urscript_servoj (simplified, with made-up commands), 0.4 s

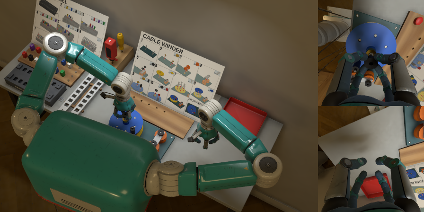R joints 60 84 -52 133 95 -89 46, 332 -319 185, 0 -1 -100, 95 30 -1, 30, tips 0 -22 123, 22 0 123, 0 22 123, -22 0 123. L joints 101 34 -94 111 -82 68 146, 358 48 137, -1 0 -100, 61 79 -1, 24, tips 0 18 122, 18 0 122, 0 -20 122, -19 0 122. Torso joints 448. Base. Camera -544 -460 1675, 53 21 -82, 37 -93 1
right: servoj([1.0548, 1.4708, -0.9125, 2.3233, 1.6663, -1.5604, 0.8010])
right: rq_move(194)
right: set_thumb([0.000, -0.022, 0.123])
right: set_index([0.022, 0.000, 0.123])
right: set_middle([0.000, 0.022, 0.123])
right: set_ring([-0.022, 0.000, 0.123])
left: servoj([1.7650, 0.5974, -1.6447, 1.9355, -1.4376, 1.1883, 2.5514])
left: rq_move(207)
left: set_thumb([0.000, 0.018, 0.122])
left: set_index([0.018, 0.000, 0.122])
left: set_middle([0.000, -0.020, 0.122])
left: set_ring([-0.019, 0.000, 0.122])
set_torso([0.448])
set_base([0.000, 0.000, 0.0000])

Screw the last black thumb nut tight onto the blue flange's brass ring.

left: servoj([1.7516, 0.5896, -1.6559, 1.9345, -1.4561, 1.1778, 2.5576])
left: rq_move(237)
left: set_thumb([0.000, 0.008, 0.117])
left: set_index([0.004, 0.000, 0.115])
left: set_middle([0.000, -0.005, 0.115])
left: set_ring([-0.005, 0.000, 0.115])
set_base([0.000, 0.000, 0.0002])
